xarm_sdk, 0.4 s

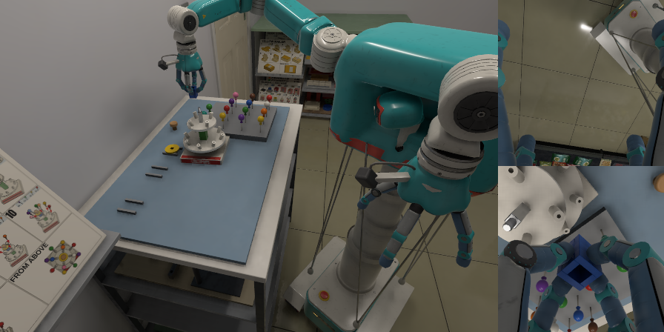R 304 -620 1078, 1 -5 -100, -76 -65 3, 17, tips 0 -17 122, 15 0 121, 0 14 122, -15 0 120. L 429 129 1125, 0 0 -100, 0 -100 0, 126, tips 0 73 123, 73 0 123, 0 -73 123, -73 0 123. Base. Camera 771 155 1473, -52 -57 -64, -72 70 -4
right.set_servo_cartesian([304.0, -619.6, 1077.5, 178.4, -2.7, -49.6])
right.set_gripper_position(114)
right.move_thumb(0.0, -16.5, 122.3)
right.move_index(15.1, 0.0, 120.7)
right.move_middle(0.0, 13.8, 122.3)
right.move_ring(-15.5, 0.0, 120.2)
left.set_servo_cartesian([429.1, 128.6, 1125.0, -180.0, 0.0, 0.0])
left.set_gripper_position(850)
left.move_thumb(0.0, 72.7, 123.1)
left.move_index(72.8, 0.0, 123.1)
left.move_middle(0.0, -72.8, 123.1)
left.move_ring(-72.8, 0.0, 123.1)
base.move(0.0, 0.0, 0.0)

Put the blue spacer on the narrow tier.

right.set_servo_cartesian([327.7, -559.9, 1086.6, 178.5, -2.5, -51.6])
right.set_gripper_position(16)
right.move_thumb(0.0, 12.5, 100.9)
right.move_index(-20.1, 0.0, 91.1)
right.move_middle(0.0, -25.4, 85.0)
right.move_ring(19.1, 0.0, 92.3)
left.set_servo_cartesian([429.0, 128.6, 1125.0, -180.0, 0.1, 0.0])
base.move(0.1, 0.0, 0.0)
